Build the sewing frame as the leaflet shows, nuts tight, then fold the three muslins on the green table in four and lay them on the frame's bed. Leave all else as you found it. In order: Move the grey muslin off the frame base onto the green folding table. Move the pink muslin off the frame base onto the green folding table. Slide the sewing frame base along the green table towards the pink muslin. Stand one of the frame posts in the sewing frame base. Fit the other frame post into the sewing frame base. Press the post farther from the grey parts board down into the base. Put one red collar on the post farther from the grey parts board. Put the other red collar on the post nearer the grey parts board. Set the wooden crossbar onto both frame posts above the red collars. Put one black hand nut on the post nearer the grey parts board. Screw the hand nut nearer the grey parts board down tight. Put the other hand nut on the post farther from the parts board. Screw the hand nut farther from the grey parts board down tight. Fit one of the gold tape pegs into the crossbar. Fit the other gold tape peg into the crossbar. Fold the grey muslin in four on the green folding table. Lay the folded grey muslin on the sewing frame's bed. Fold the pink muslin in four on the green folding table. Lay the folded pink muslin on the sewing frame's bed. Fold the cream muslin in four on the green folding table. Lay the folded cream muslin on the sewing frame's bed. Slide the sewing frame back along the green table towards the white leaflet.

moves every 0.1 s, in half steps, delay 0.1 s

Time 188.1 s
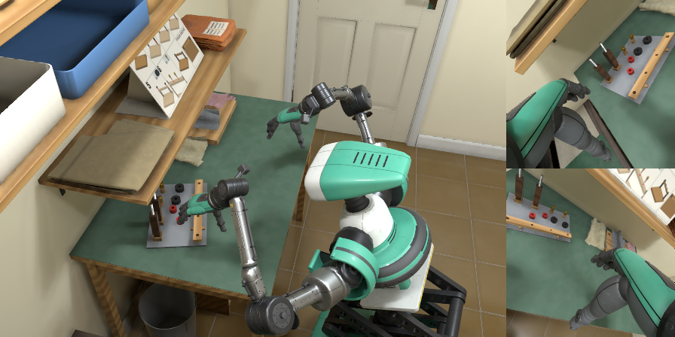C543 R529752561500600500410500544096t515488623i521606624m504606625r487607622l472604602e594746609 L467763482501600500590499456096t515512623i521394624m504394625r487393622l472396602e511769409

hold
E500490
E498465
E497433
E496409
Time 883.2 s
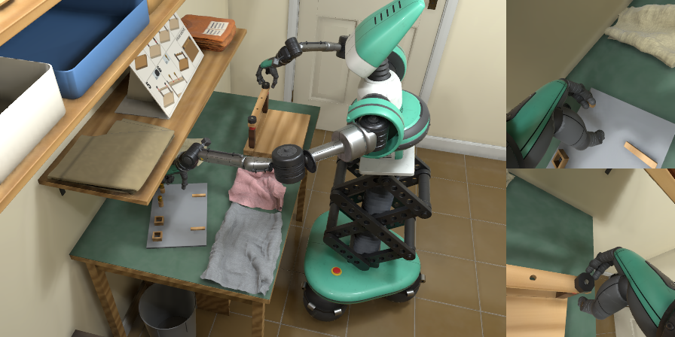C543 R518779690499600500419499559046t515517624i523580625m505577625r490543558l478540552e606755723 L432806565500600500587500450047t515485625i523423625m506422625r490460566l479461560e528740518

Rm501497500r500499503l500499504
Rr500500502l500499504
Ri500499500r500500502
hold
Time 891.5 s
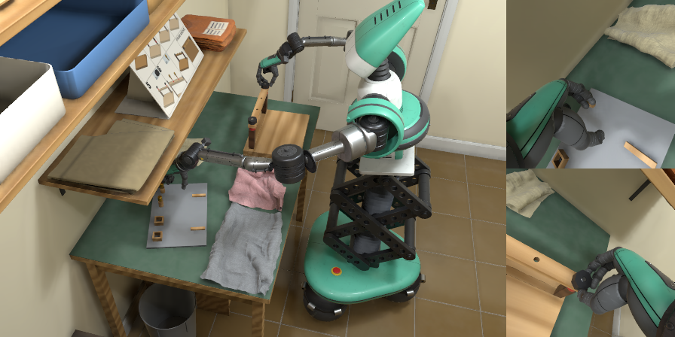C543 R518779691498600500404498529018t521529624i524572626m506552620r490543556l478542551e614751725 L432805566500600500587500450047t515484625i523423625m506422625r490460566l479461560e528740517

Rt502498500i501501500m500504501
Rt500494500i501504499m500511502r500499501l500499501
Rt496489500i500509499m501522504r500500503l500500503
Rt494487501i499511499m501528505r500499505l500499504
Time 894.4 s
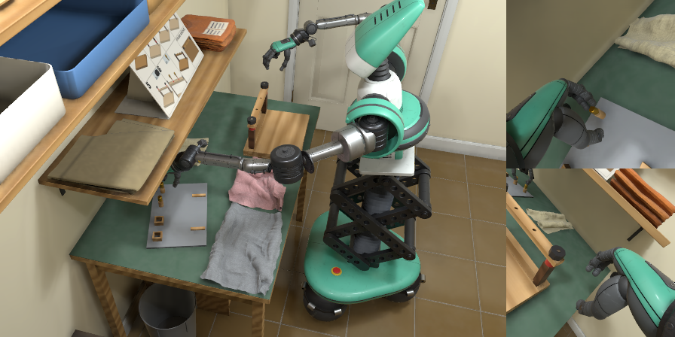C543 R527772711472596490407471476052t515513624i524581625m506581625r490540566l478539560e645722723 L425804567490599507586512450041t515481625i523425625m506425625r490460566l479461560e527743520

R518518540496474515500 L486500502501500504500
R518520540496472513500 L486500504503500504500
R518522540496472513500 L486498502503500504500
R518524538494474515500 L484498502503500504500
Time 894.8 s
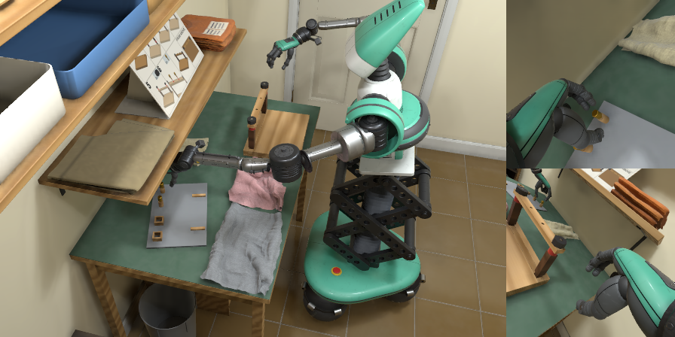C543 R531775720466592480417461461052t515513624i524581625m506581625r490540566l478539560e646726723 L422804568488599508586515450041t515481625i523425625m506425625r490460566l479461560e526744523

R518526536494476515500 L484498502501500504500
R517524534496478513500 L486500504501500504500
R513518528497482509500 L490500504
R509514519499486506500 L494500501
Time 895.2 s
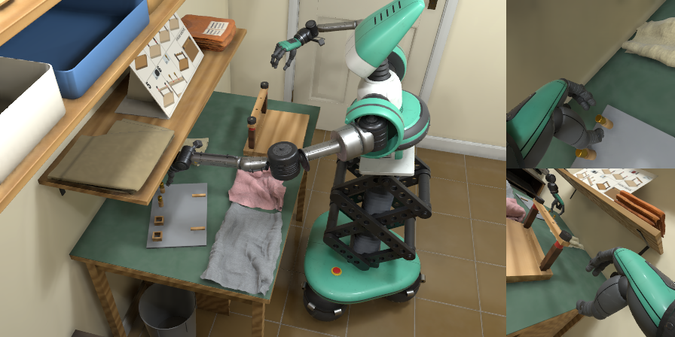C543 R534780727461587471429451450052t515513624i524581625m506581625r490540566l478539560e643730725 L419804568485599509585517450041t515481625i523425625m506425625r490460566l479461560e525745526

L496498501
hold
hold
R500500500
hold
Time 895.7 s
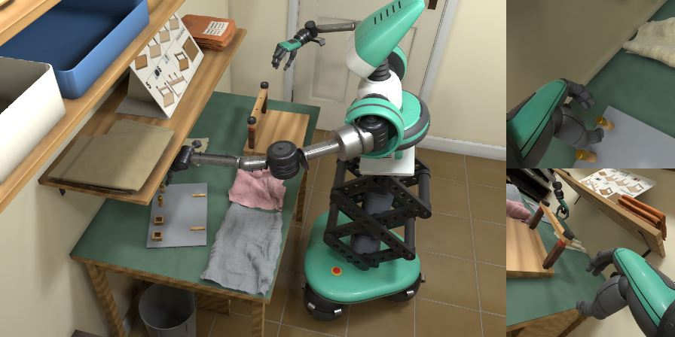C543 R535781728460586469432450447052t515513624i524581625m506581625r490540566l478539560e641732725 L418804569485599509585517450041t515481625i523425625m506425625r490460566l479461560e525746528

L500504498
L500510498
L498514500
L498516500
L498516500
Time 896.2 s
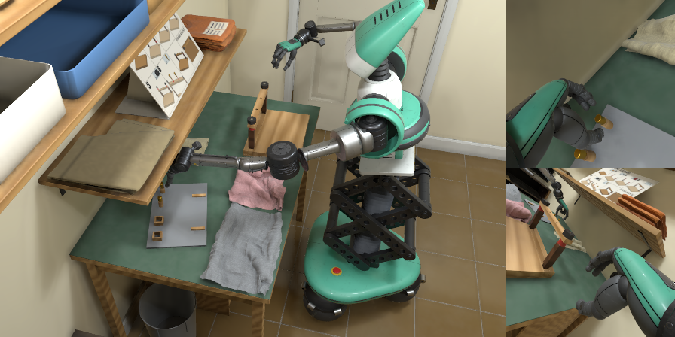C543 R535782728461586469432450447052t515513624i524581625m506581625r490540566l478539560e641733725 L418805568485599509585517451041t515481625i523425625m506425625r490460566l479461560e525747529

L500516500
L500514500
L498512500
L498508500
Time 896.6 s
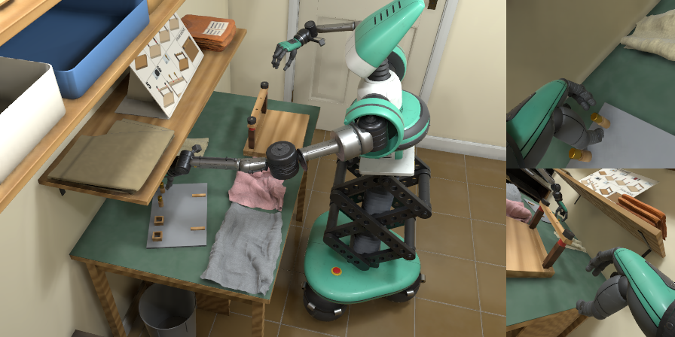C543 R535782728461586469432450447052t515513624i524581625m506581625r490540566l478539560e641733725 L418809568485599509585517450041t515481625i523425625m506425625r490460566l479461560e524749531

hold
hold
hold
Lt500494500i500504500m500505500
hold
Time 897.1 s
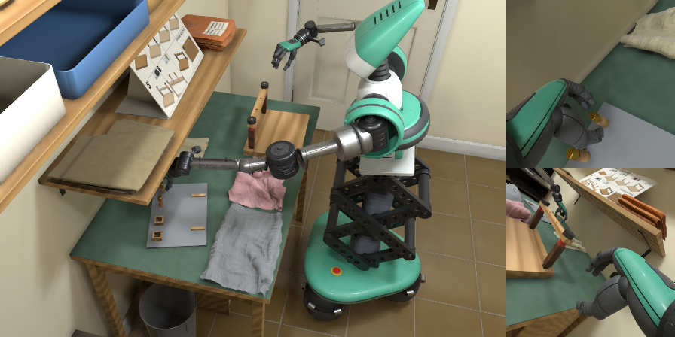C543 R535782728461586469432450447052t515513624i524581625m506581625r490540566l478539560e641732725 L417810569485599509585517450041t515481625i523426625m506425625r490460566l479461560e524749532

Li500505500m500505500
Lt500495500i500504500m500505500
Lt500495500i500504500m500505500
Lt500495500i500504500m500505500
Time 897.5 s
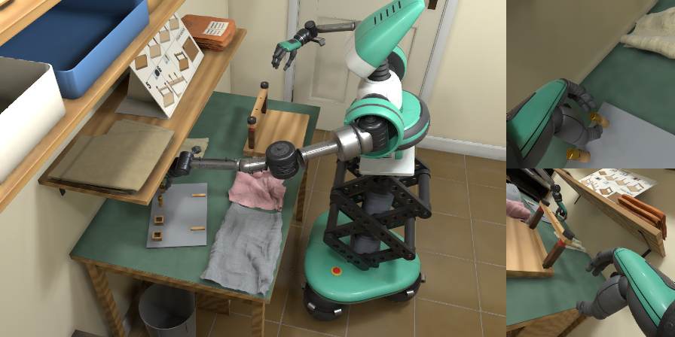C543 R535782728461586469432450447052t515513624i524581625m506581625r490540566l478539560e641732725 L417810569485599509585517450027t515474625i523431625m506432625r490460566l479461560e524749532

Lt500495500i500504500m500505500
Lt500495500i500504500m500505500
Lt500495500i500505500m500505500
Lt500495500i500505500m500505500
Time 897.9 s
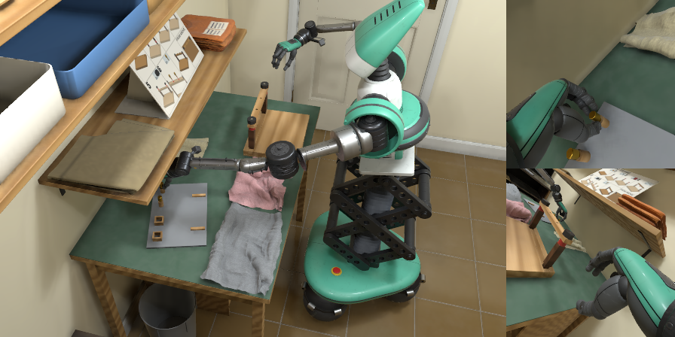C543 R535782728461586469432450447052t515513624i524581625m506581625r490540566l478539560e641732725 L417810569485599509585517451016t515469625i523436625m506438625r490460566l479461560e524749532

Lt500500499i500505500m500505500
Li500505500m500505500
Li500500499m500506500
Li500499500m500506500
